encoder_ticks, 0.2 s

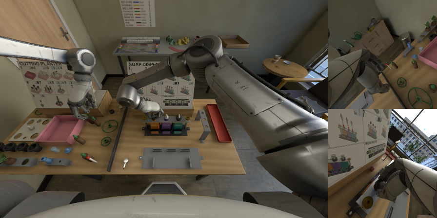R joints 99 7 -103 75 -89 96 -20, 520 62 153, 1 0 -100, 25 -97 0, 28, tips 15 28 134, 26 72 135, 7 72 135, -11 43 67. L joints 104 72 -124 97 -57 93 14, 465 370 272, 0 -1 -100, 97 -22 0, 50, tips 13 -17 134, 25 -84 136, 6 -84 135, -11 -43 71. Torso joints 792. Base. Head 0 50. Camera 133 4 686, 64 0 -77, 0 -100 0
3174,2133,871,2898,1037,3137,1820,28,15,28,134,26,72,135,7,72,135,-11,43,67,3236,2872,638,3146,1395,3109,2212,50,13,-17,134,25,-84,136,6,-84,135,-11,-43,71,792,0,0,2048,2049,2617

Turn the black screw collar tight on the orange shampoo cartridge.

3126,2117,894,2767,1152,3205,1989,13,16,45,130,25,63,133,6,64,133,-11,43,64,3237,2871,638,3146,1395,3110,2213,51,13,-17,133,26,-84,136,6,-84,135,-11,-43,70,792,0,0,2048,2050,2617
